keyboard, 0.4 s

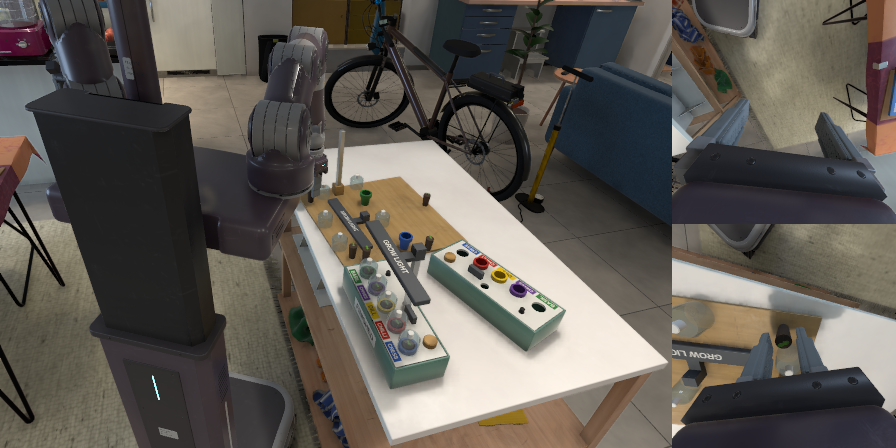R -31 751 1223, 1 100 1, -67 0 74, 34. L -657 509 1198, 0 100 0, -98 0 22, 94. Base. Camera 803, 4 58 81, 100 -6 0

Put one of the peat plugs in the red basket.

R> d1
